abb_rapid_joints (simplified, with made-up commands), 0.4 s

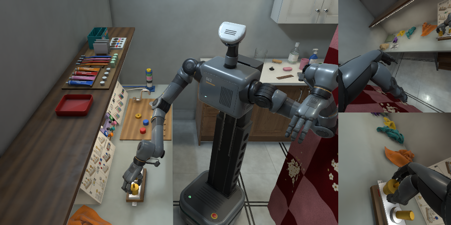R joints 37 23 -48 76 13 -63 55, 669 -90 86, -1 0 -100, 100 -3 -1, 45, tips 17 17 124, 26 79 125, 6 78 124, -13 41 57. L joints -24 67 89 135 107 -114 23, 266 440 545, 0 0 -100, -100 0 0, 96, tips 17 13 122, 29 -106 123, 6 -107 125, -18 -107 121. Torso joints 775. Base. Camera 1124 594 1158, -58 -56 -60, -69 72 0
T_ROB_R: MoveAbsJ [36.9,22.6,-47.7,76.2,12.9,-62.8,54.6], v10, fine, tool0;
T_ROB_R: g_MoveTo 45.4;
T_ROB_R: Set_thumb [17.0,16.6,123.5];
T_ROB_R: Set_index [26.4,78.6,124.5];
T_ROB_R: Set_middle [5.6,78.4,124.2];
T_ROB_R: Set_ring [-13.4,41.3,57.4];
T_ROB_L: MoveAbsJ [-24.4,67.5,88.7,135.3,107.0,-114.0,23.4], v10, fine, tool0;
T_ROB_L: g_MoveTo 96.0;
T_ROB_L: Set_thumb [16.9,12.7,121.9];
T_ROB_L: Set_index [29.1,-106.0,123.5];
T_ROB_L: Set_middle [5.6,-106.9,124.6];
T_ROB_L: Set_ring [-18.0,-107.0,121.0];
Set_torso [775.1];
Set_base [0.0,0.0,0.0];

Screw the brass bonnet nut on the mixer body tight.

T_ROB_R: MoveAbsJ [44.5,33.2,-51.8,74.7,58.8,-47.1,-5.3], v150, fine, tool0;
T_ROB_R: g_MoveTo 44.4;
T_ROB_R: Set_thumb [16.8,18.3,123.6];
T_ROB_R: Set_index [26.2,79.1,124.5];
T_ROB_R: Set_middle [5.6,76.3,124.3];
T_ROB_R: Set_ring [-13.4,40.0,67.1];
